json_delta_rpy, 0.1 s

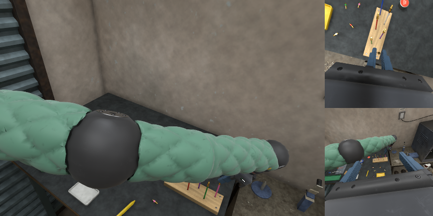R 636 -121 560, 53 78 -34, 83 -55 5, 110. L 952 254 146, -42 28 -87, 54 84 1, 15. Camera 648 -154 727, 12 83 -54, 99 -11 6

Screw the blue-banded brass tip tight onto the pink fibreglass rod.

{"right": {"position": {"x": -0.1, "y": -0.4, "z": 0.1}}, "left": {"position": {"x": 1.2, "y": 0.5, "z": -1.2}, "rotation": {"roll": 0.0, "pitch": 0.0, "yaw": 8.0}}}
